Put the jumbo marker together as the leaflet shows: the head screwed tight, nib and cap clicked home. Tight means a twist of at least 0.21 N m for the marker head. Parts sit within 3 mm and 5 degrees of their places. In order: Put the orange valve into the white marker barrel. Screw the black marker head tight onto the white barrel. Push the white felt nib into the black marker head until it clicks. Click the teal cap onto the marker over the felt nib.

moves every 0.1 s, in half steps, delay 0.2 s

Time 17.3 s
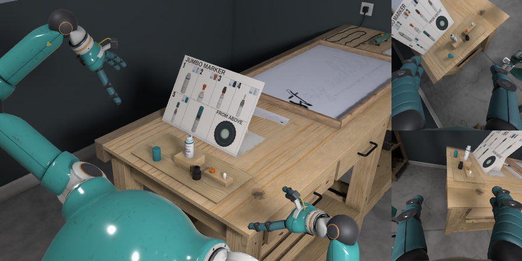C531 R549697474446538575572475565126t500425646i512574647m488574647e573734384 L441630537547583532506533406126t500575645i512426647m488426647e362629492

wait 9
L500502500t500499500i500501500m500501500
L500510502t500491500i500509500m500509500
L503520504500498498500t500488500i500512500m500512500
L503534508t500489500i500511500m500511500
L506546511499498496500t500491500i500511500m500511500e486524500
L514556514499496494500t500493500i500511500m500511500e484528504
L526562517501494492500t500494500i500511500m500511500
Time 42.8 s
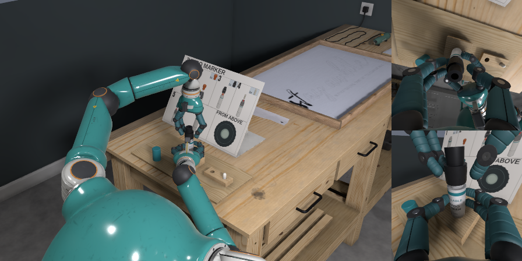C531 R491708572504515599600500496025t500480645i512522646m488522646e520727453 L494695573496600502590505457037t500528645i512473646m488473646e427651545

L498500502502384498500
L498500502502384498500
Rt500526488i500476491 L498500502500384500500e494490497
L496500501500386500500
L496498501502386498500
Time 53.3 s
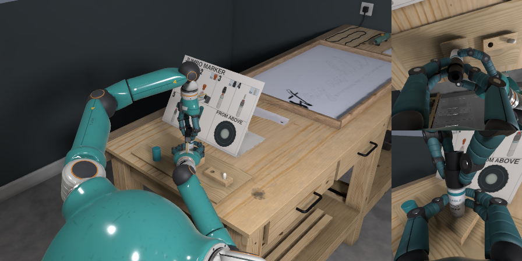C531 R491708572504515599600500496025t500479645i512521646m488521646e520727453 L494697573499600502540503408021t500519645i512482646m488480647e425653545

L496500499500618500500t500479491i500517494m500519493
L496500499500618500500t500493497i500506498m500507498
L496500501498610502500t500501500i500499500m500499500
L498500500498568502500t500502500i500498500m500498500e498496498
L500500500500524500500t500503500i500497500m500497500
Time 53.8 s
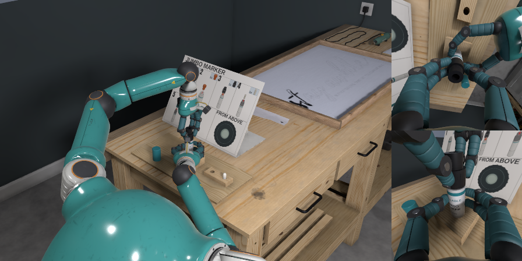C531 R491708572504515599600500496025t500478645i512521646m488521646e520727453 L493697573499600502436501423022t500520645i512482646m488480647e424655545

L500498500500504500500t500504500i500496500m500496500
Lt500505500i500494500m500495500
L500500500
L500502500500494500500
L500502500500470500500m500500499
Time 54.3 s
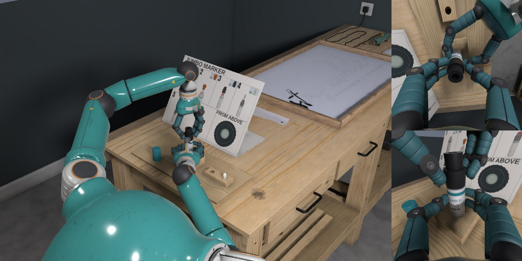C531 R491708572504515599600500496025t500478645i512521646m488521646e520727453 L492697573499600502416500446032t500525645i512477646m488475647e424654545

L500500500500442500500
L502500500500416500500
L502500500500398498500
L502500500502390498500
L502500502502388500500
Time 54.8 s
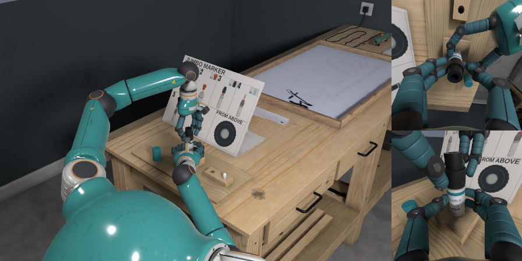C531 R491708572504515599600500496025t500478645i512521646m488521646e520727453 L493697573499600502436500423036t500527645i512474646m488474646e424654545

L502500502500390500500
L502500502500388498500
L502500502500388498500e500490498
L500500502500388498500
L501500504500390500500
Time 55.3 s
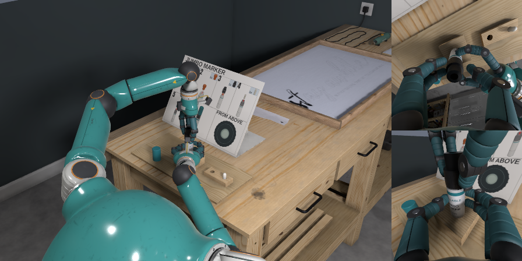C531 R491708572504515599600500496025t500478645i512521646m488521646e520727453 L493697573498600502533502406036t500527645i512474646m488474646e424654545

L501500504500390500500
L500500502500388498500
Rt500528487i500478491m500478491 L498500502502388498500
L498500502500388500500
L498500502500388500500
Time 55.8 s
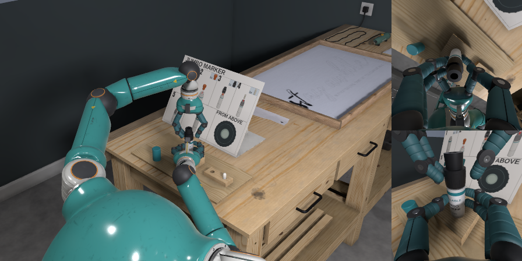C531 R491708572504515599600500496025t500478645i512521646m488521646e520727453 L494697574499600502598502482036t500527645i512474646m488474646e425652545

L498500502500390500500e500490498
L498500500500388498500
L498500500500388498500
L496502501500390500500
L496498501500388500500
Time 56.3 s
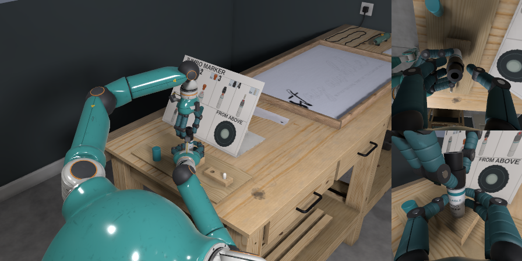C531 R491708572504515599600500496025t500479645i512521646m488521646e520727453 L493697574499600502556499583036t500527645i512474646m488474646e424651544

L498498498500388500500t500497500i500504500m500503500
L498500498500388498500t500496500i500505500
L498502498500392498500m500504500e494490499
L498500498500406500500t500496500i500505500m500503500
L500500498500426500500t500496500i500505500m500503500
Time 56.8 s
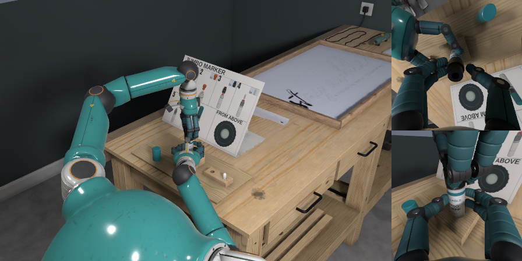C531 R491708572504515599600500496025t500479645i512521646m488521646e520727453 L492697574499600502456498590032t500525645i512476646m488476646e423650544

L500502498500454500500m500504500
L498500500500480500500t500501500i500500499m500499500
L498500502500498500500t500490497i500507498m500508498
L500500502500516500500t500479491i500515494m500516494
L500500502500552500500t500472487i500522491m500522492
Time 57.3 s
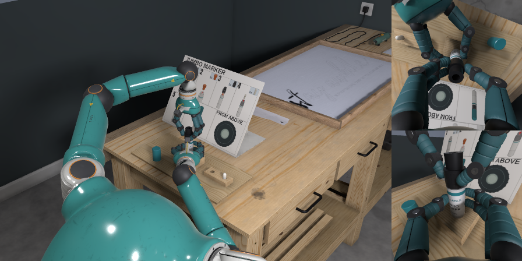C531 R491708572504515599600500496025t500479645i512521646m488521646e520726453 L492697573499600502414498551026t500522645i512481647m488478646e423648544

L502500502500588500500t500474487
L503498504500604502500t500474487i500521491m500523491
L502500502500606502500
L504500501500606500500
L504500501500608500500e502496500
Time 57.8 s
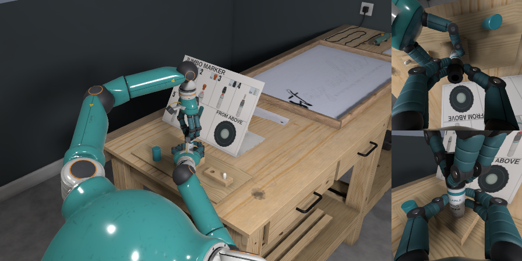C531 R491708572504515599600500496025t500479645i512521646m488521646e520726453 L492697574499600502455498590021t500519644i512483646m488479646e423650544

L504500499500608500500
L506498499500608500500
L506498499500608502500
L506500497500608500500
L503500496500606500500
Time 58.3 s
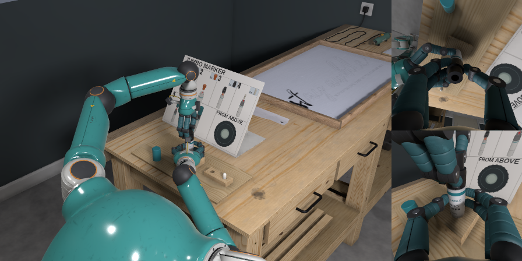C531 R491708572504515599600500496025t500479645i512521646m488521646e520727453 L493697574499600502543499590021t500519644i512483646m488479646e424651544

L501498496500606500500
L503500496500608500500
L503500496500608500500
L501500496500608502500
L499500494500608502500e500496500
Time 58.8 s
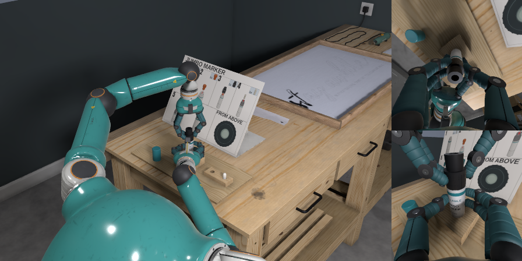C531 R491708572504515599600500496025t500479645i512521646m488521646e520727452 L493697574499600502600501502021t500519644i512483646m488479646e425652545

L499500494500608500500
L499498496498604500500
L498500498498584500500
L498500498500560500500
L498498498500532500500
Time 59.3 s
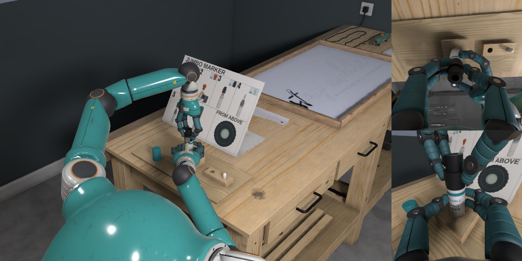C531 R491708572504515599600500496025t500479645i512521646m488521646e520727453 L493697573499600502556502417021t500519644i512483646m488479646e424653545

L500498498
hold
hold
L500500498500522500500
L498500498500544500500
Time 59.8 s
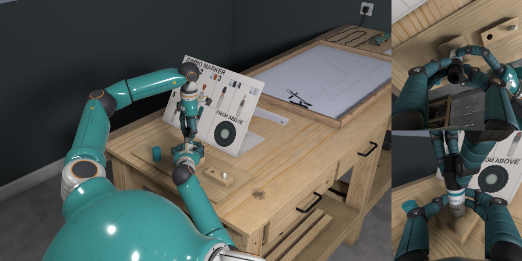C531 R491708572504515599600500496025t500478645i512520645m488521646e520727453 L493697573499600502531502405021t500519644i512483645m488479646e424653545

L498500498500554500500
Rt500529486i500480493m500480493 L498498498498552500500
L500498498498532500500
L500500500500512500500
L500500500
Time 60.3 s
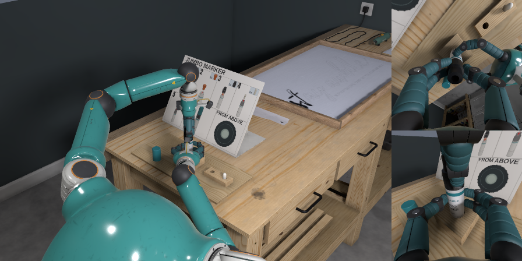C531 R491708572505515599600500495025t500477646i512519644m488519645e520727453 L493697573499600502501502400020t500519644i512483645m488479646e424654545

hold
Ri500482494m500482494 Lt500481492i500515494m500518494
L500498498t500493498i500505499m500506499
Lt500501500i500499500m500499500
Lt500502500i500498500m500498500
Rt500531485m500481494 Lt500503500i500497500m500497500
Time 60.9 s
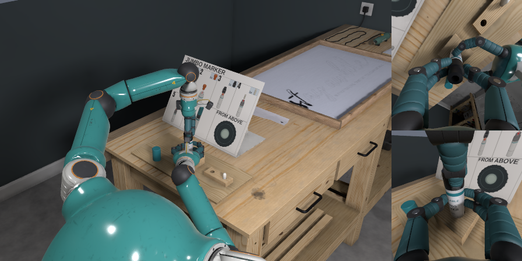C531 R491708572505515599600500495025t500477646i512519644m488519645e520727453 L493697572499600502492502400022t500519644i512483646m488478646e424654545

Lt500504500i500497500m500497500
Lt500505500i500494500m500496500
Rt500529486i500479492m500479492 Lt500505501i500494500
Li500494500m500499500
Lt500502501i500498500
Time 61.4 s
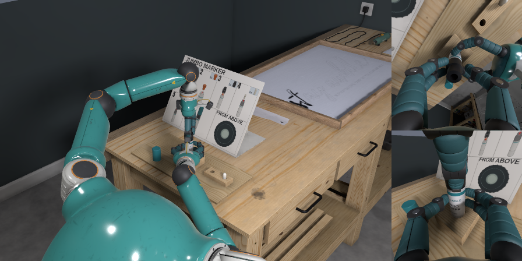C531 R491708572504515599600500496025t500479645i512521646m488521646e520727453 L493697572499600502491502400033t500525645i512476646m488473646e424654545

hold
L500498502t500501500
Rt500522490i500484494m500483494 L500494500
Rt500508498i500494499m500494499 L500484500
Rt500499500i500501500m500501500 L500470500t500496500i500504500m500504500
Rt500498500i500502500m500502500 L502458500t500495500m500505500
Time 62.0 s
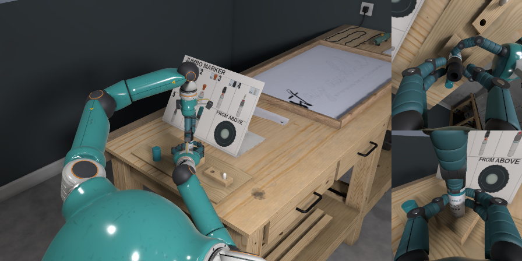C531 R491708572504515599600500496025t500479645i512521646m488521646e520727453 L493697572499600502491502400038t500527646i512473646m488473646e424654545

R500498500t500497500i500503500m500503500 L502452498t500495500i500504500
R500490500506500499500t500496500i500504500m500504500 L509454491t500495500i500504500m500505500e516474496
R500480500514500498500t500495500i500504500m500505500 L520462481t500496500i500504500m500505500e519466489
R500478500516500500500m500503500 L534480469i500504500e525472493
R500480500514500500500t500505500i500496500m500496500 L545500460498500500500t500499500i500500501m500501500e530490496
